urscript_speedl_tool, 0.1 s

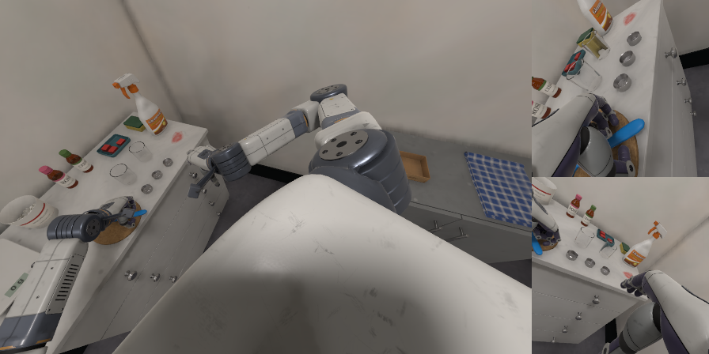R -206 489 323, -20 97 15, -77 -25 58, 96, tips 15 -12 123, 21 106 124, 4 106 125, -13 107 122, -28 104 102. L -482 629 226, 0 100 0, 32 0 -95, 19, tips 17 -23 106, 17 -71 108, 6 -43 73, -10 -39 63, -21 -39 58. Base. Camera 764, 0 85 53, 100 0 0

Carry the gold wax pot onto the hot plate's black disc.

speedl(in_tool([0.000, 0.003, -0.010, 0.00, 0.00, 0.00]), a=5) # right
rq_move(0) # right
set_thumb([0.000, 0.000, 0.000]) # right
set_index([0.000, 0.000, 0.000]) # right
set_middle([0.000, 0.000, 0.000]) # right
set_ring([0.000, 0.000, 0.000]) # right
set_little([0.000, 0.000, 0.000]) # right
speedl(in_tool([0.000, 0.000, 0.000, 0.00, 0.00, 0.00]), a=5) # left
rq_move(204) # left
set_thumb([0.000, 0.000, 0.000]) # left
set_index([0.000, 0.000, 0.000]) # left
set_middle([0.000, 0.000, 0.000]) # left
set_ring([0.000, 0.000, 0.000]) # left
set_little([0.000, 0.000, 0.000]) # left
set_base([0.000, 0.000, 0.00])
